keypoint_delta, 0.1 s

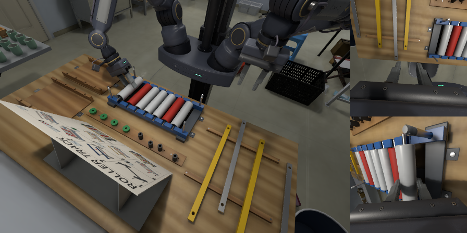R -170 510 586, 51 81 -28, -72 58 39, 37. L 251 312 401, 0 100 0, -88 0 48, 36. Camera 1372, 5 77 63, 100 -7 0

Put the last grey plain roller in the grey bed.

R502518500492505504506493496 L500500500
